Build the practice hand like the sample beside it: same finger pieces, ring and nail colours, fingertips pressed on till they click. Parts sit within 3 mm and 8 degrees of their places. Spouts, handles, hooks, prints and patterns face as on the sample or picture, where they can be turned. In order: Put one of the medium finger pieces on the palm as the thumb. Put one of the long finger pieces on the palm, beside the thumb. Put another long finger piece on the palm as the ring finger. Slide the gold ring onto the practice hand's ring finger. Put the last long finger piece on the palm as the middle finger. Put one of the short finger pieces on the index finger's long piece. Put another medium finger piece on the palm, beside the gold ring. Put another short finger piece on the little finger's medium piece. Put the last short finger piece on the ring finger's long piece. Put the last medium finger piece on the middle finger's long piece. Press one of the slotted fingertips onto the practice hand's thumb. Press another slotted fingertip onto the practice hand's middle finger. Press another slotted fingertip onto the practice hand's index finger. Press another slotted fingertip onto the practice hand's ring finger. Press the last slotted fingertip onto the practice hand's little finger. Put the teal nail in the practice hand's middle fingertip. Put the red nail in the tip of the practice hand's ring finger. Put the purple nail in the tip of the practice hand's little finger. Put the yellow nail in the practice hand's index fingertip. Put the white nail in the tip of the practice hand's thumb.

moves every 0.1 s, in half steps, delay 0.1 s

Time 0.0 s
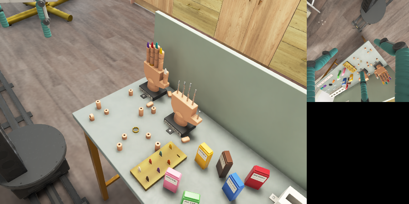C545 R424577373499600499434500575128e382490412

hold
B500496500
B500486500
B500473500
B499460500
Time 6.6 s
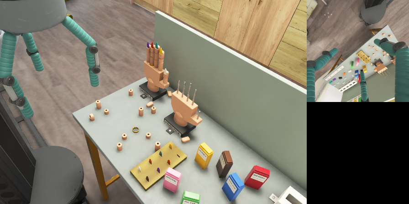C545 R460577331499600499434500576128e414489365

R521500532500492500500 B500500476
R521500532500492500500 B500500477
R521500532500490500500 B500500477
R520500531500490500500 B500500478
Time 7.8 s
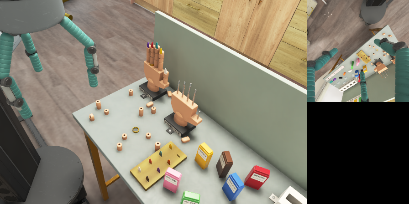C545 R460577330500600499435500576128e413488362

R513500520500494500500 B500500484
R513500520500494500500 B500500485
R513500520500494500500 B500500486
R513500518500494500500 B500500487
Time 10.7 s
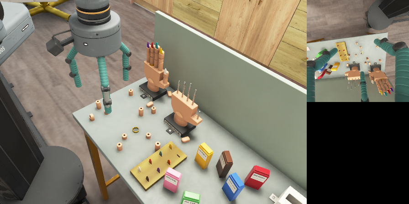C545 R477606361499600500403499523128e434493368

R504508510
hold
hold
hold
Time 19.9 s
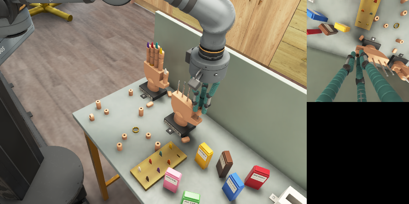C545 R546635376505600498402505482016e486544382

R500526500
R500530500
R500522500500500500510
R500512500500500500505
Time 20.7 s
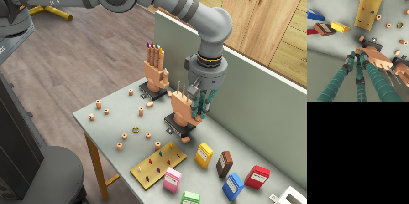C545 R546640376505600498402505482021e487548382

hold
hold
R500482500
R499462499
R495434494500504500500
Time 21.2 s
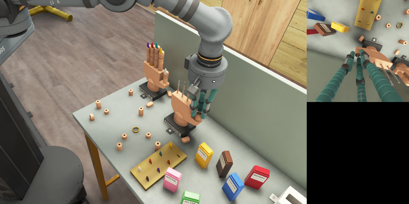C545 R547639376505600498402505482022e487546382

R488416490501510501500
R471424478501522501500
R455452463503536503506
R444486457503546503500
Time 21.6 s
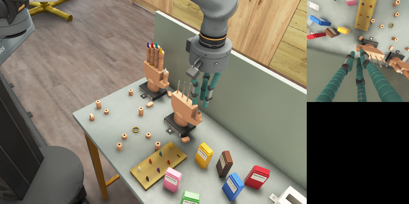C545 R543624374505600498401505491022e483534381

R441512459503552503500
R442532469503554503500
R444544475503552503500
R444554481503552503500
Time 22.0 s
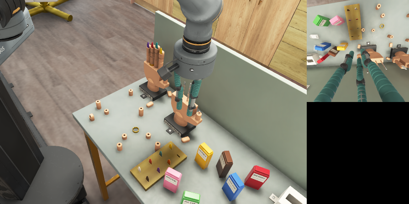C545 R531625365503600498404504528028e477524374

R445560485501552504500
R451562488501548504500
R461558490503540503500
R471550492501530501500
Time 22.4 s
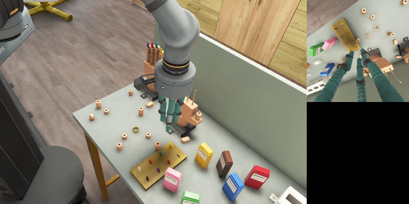C545 R519637362501600499421501562028e476524371

R479542495500522500500
R486540497500514500500
R492540500500508500500
R494534500
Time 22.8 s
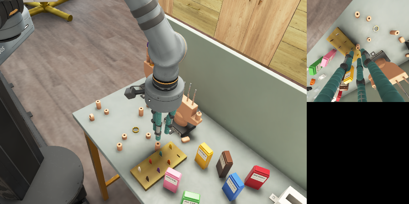C545 R514647361500600500434500575027e478528369

R499524499
R501512499
R500504500
hold
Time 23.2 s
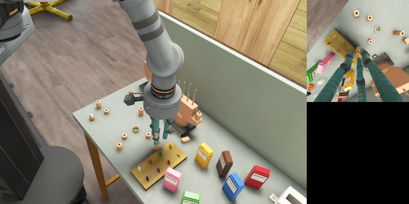C545 R514653361500600500435500576028e479532368

hold
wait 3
R500512500
R500524500
R501530501
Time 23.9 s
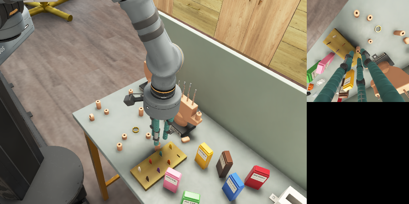C545 R514654361500600500435500576028e480533368

R501532501
R500526500
R500520500500502500500
hold
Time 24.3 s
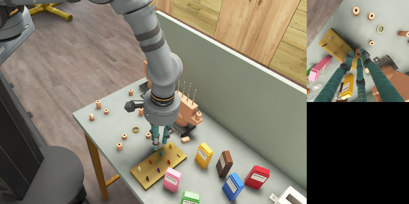C545 R514660361500600500435500576028e481538368

R500504500500500500500
hold
R500500500500500500485
hold
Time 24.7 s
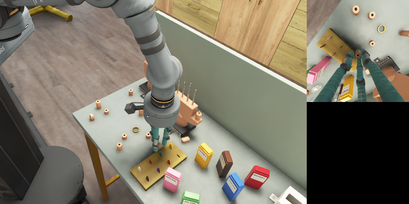C545 R514662361500600500435500576028e482539368

hold
hold
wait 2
R500500500500500500494
hold
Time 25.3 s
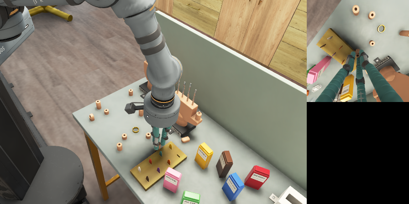C545 R514662361500600500435500576017e482539368

hold
hold
hold
R500482500
R500462500
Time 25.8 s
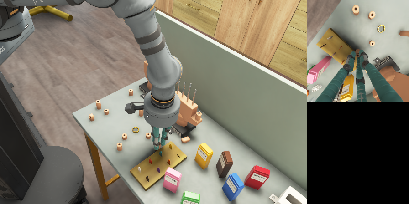C545 R514662361500600500435500576016e482539368

R501434501500498500500
R505414506500496500500
R514404512500492503500
R520404519500488503500
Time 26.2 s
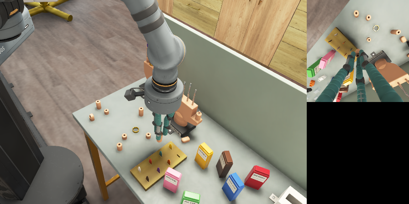C545 R515646361501600500434501575016e478529369

R531406525500482503500
R540410531500478500500
R548418540500474500500
R555424545500470500500
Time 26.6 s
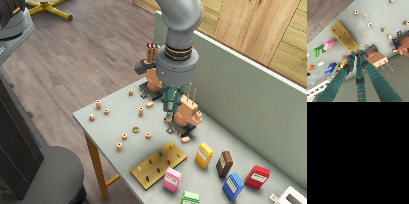C545 R522626367500600499424501565016e474519374

R559432549500468500500
R557440548500468500500
R552452542500472500500
R542462534500476500500
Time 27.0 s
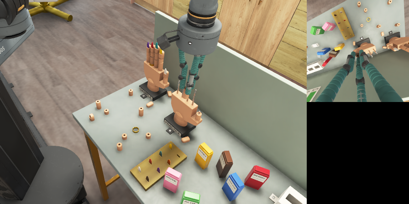C545 R534611377500600499411500546016e477521381

R533476527500482500500
R527486521500486500500
R518502513500490500500
R508512506
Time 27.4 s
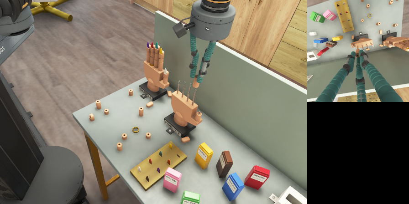C545 R541606382500600499406500535016e482529386

R503510500
hold
hold
hold
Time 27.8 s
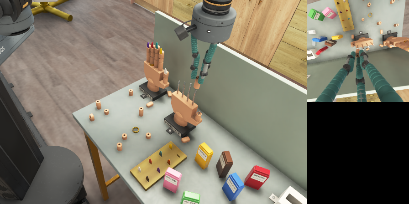C545 R542608382500600499406500534016e483531386

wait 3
R500502500
R500508500
R500510500
R500510500
R500510500
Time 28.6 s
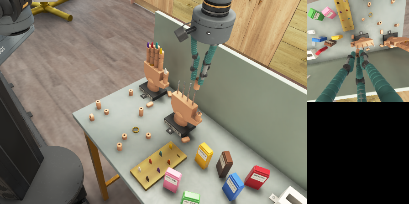C545 R542609382500600499406500534016e483532386

R500512500
R499512501
R500510500
R500510500
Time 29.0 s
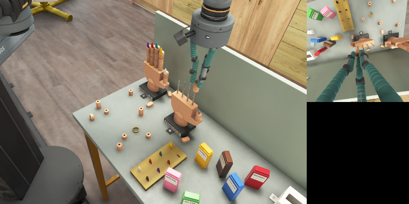C545 R541612382500600499406500534016e483532386

R500510500
R500508500
hold
R503502500500500500500
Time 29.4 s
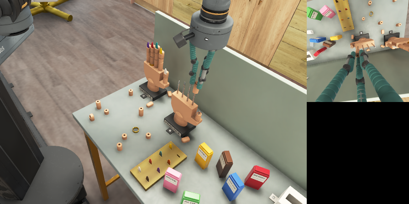C545 R541613382500600499406500534016e483532386

R501502499
hold
hold
hold
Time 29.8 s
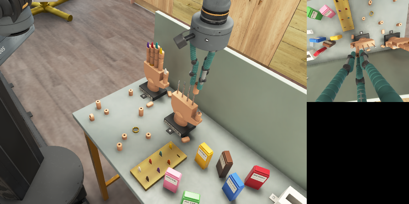C545 R542614382500600499406500534016e483532386

hold
R499500501
R499502501
R500502503
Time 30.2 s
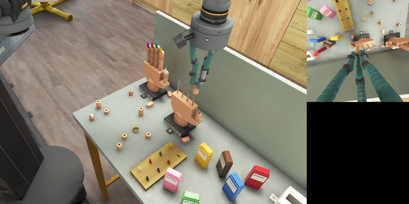C545 R541613382500600499406500534016e483532386

R500502503
hold
hold
R499500501
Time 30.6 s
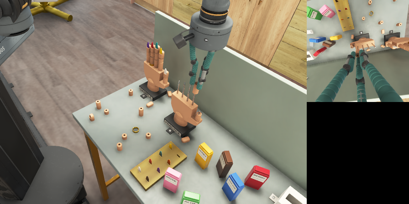C545 R542614382500600499406501534016e483531386

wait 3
R499512501
R499524501
R500534500
R500538500
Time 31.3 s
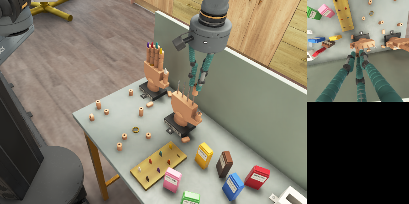C545 R541616383500600499406501534016e483532386

R500538500
R501536499500500500500
R501530499
R501522499500500500510
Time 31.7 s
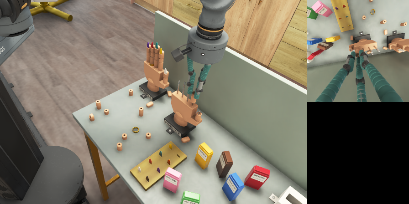C545 R541625382500600499406500534016e485536386

R500510500500500500505
hold
hold
hold
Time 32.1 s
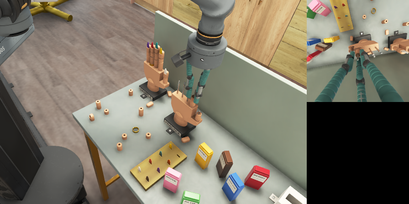C545 R541628382500600499406500534021e485537386

hold
R500480500
R500458500
R497430500
R491416502
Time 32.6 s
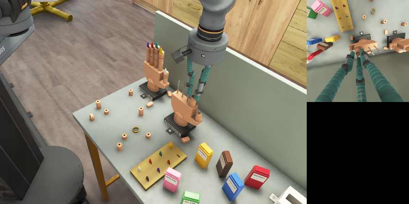C545 R542623382500600499406500534021e484535386

R473430512
R450462519499500501506
R432506527
R424542532
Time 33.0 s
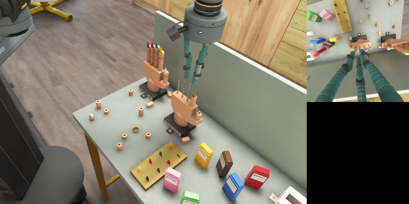C545 R536609385500600499406501534023e478522387

R422566531
R424578529
R428582528
R432582527
